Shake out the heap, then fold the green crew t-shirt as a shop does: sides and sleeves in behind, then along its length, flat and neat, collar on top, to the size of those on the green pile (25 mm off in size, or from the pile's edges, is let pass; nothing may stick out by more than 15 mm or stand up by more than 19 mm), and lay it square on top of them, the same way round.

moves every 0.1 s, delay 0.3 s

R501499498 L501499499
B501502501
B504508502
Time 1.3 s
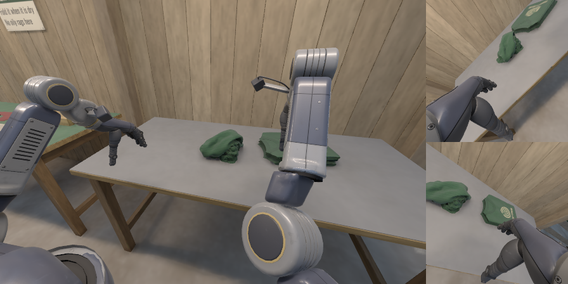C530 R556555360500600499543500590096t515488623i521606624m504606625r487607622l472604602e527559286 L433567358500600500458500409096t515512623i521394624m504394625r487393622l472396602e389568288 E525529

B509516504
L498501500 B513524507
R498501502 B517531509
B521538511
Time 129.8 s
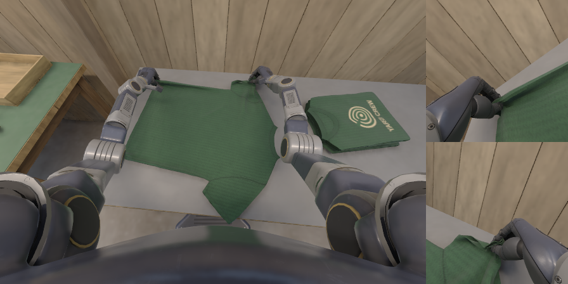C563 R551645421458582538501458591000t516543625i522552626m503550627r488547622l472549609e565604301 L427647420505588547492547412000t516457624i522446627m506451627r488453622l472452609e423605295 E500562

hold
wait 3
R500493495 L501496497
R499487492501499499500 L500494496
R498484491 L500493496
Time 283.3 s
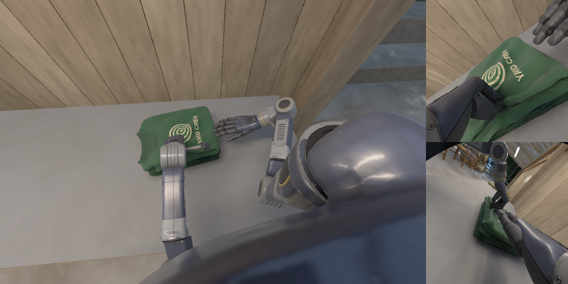C559 R525646348466594497406466492030t556604574i527644597m505653602r482644597l460623585e550627285 L468649334499600505528505404000t515461625i521447626m503447624r487453621l473451610e482620231 E472558

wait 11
L500502498
L500501498
L500499498501501500500
L501497497
L501495497502500501500
L501493497502500501500
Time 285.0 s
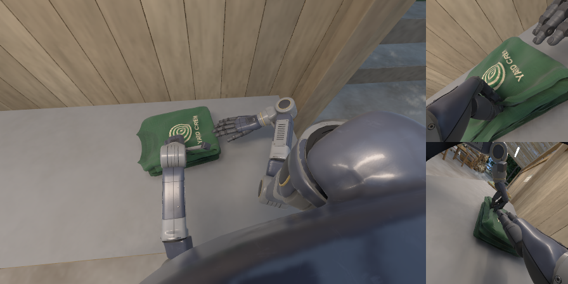C559 R525646348466594497406466492030t556604574i527644597m505653602r482644597l460623585e550627285 L468649334499600505528505404000t515461625i521448626m503447624r487453621l473451610e482620231 E472558

L501493497502500501500
L501494497502500500500
L501495498502501500500
hold
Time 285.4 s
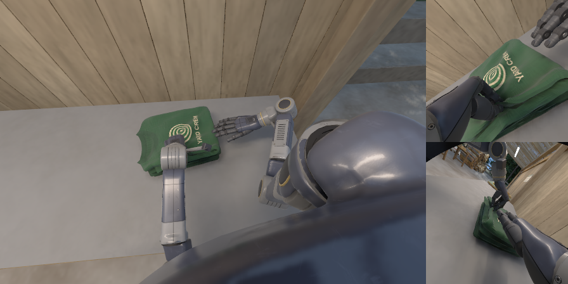C559 R525646348466594497406466492030t556604574i527644597m505653602r482644597l460623585e550627285 L468647333498600507527508404000t514461625i521448626m503447624r487453621l473451610e481621229 E472558

hold
hold
hold
hold
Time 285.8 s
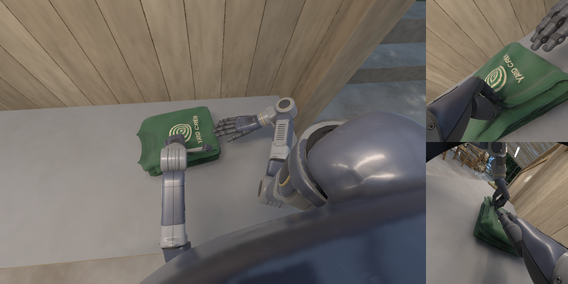C559 R525646348466594497406466492030t556604574i527644597m505653602r482644597l460623585e550627285 L469645333498599510526510404000t514461625i521448626m503447624r487453621l473451610e481621228 E472558

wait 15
L500499498
L501498497501499501500
L502498496503499501500
L503497495504500501500
L503498494504500501500
L503499494504500501500
L504499495504500501500
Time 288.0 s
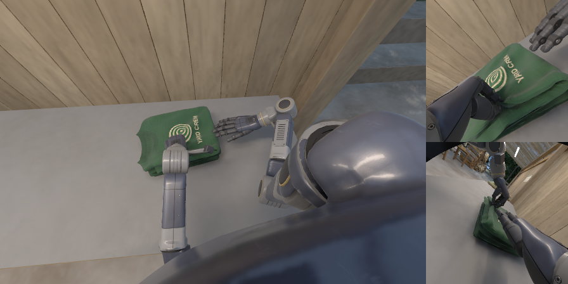C559 R525646348466594497406466492030t556604574i527644597m505653602r482644597l460623585e549627285 L469645332496599512527513405000t514461625i521448626m503447624r487453621l473451610e480622226 E472558

L504499495504500501500
L504500494504500501500
L503501494504500501500
L503501495504500501500
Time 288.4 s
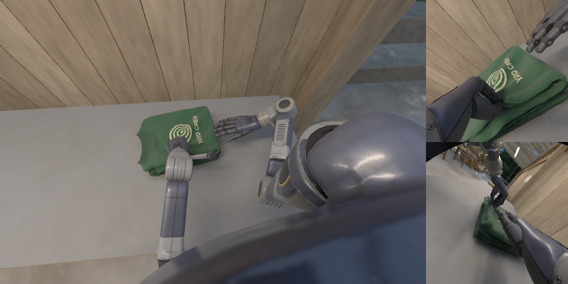C559 R525646348466594497406466492030t556604574i527644597m505653602r482644597l460623585e550627285 L471644330495598518527519406000t514460625i521448626m503447624r487453621l473451610e476624222 E472558

L504501496503500501500
L503501496502500501500
L501501497502500500500
hold
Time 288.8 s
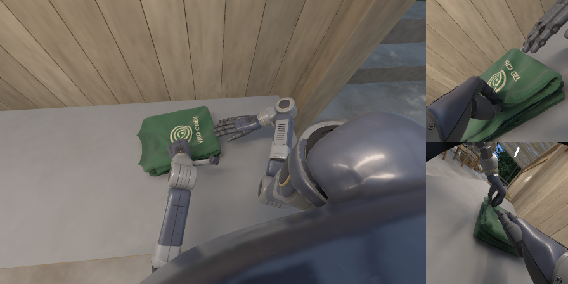C559 R525646348466594497406466492030t556604574i527644597m505653602r482644597l460623585e550627285 L473645329493597524526525407000t514460625i522448626m503447624r487453621l473451610e470626218 E472558

hold
hold
hold
L500500499501500500500
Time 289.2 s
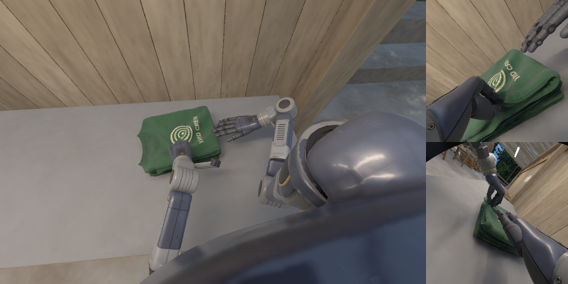C559 R525646348466594497406466492030t556604574i527644597m505653602r482644597l460623585e550627285 L473645328493596526526527407000t514460625i522448626m503447624r487453621l473451610e468627217 E472558

L500501500502500501500
L499502501502500501500
L499503501503500501500
L499503501504500501500
L499503502504500501500e489503500
L499503502503500501500
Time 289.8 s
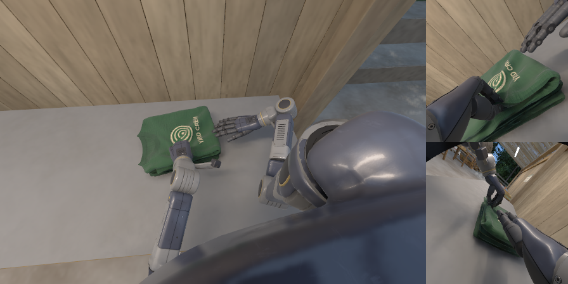C559 R525646348466594497406466492030t556604574i527644597m505653602r482644597l460623585e550627285 L473646329492596528526529408000t514460625i522448626m503447624r487453621l473451610e467627217 E472558

L499503502503500501500
L499503501503500500500
L499502500502500500500
hold
